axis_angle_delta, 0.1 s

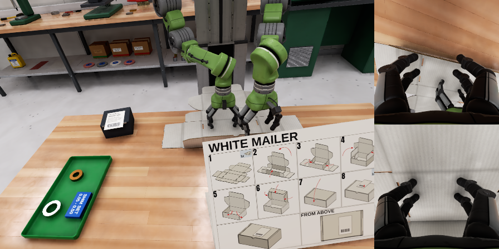R 358 -35 18, 1 0 -100, 0 100 0, 79, tips 18 -47 147, 18 48 147, -18 47 147, -18 -48 147. L 492 70 98, 0 -1 -100, 24 -97 1, 76, tips 18 47 147, 18 -45 146, -18 -44 146, -18 45 146. Base. Camera 1065 -115 601, -77 -8 -63, -2 99 -10

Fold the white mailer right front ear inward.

right position: -1.1 0.0 0.8; rotation: -0.02 0.08 1.00 8.0; gripper: 5.7; thumb: 0.0 1.0 0.0; index: 0.0 -1.2 0.0; middle: 0.0 -1.2 0.0; ring: 0.0 1.1 0.0
left position: 1.5 1.4 -0.1; rotation: 0.00 0.01 1.00 9.0; gripper: 6.5; thumb: 0.0 -0.7 0.0; index: 0.0 1.1 0.0; middle: 0.0 1.1 0.0; ring: 0.0 -1.2 0.0
base: 0.0 0.0 0.0
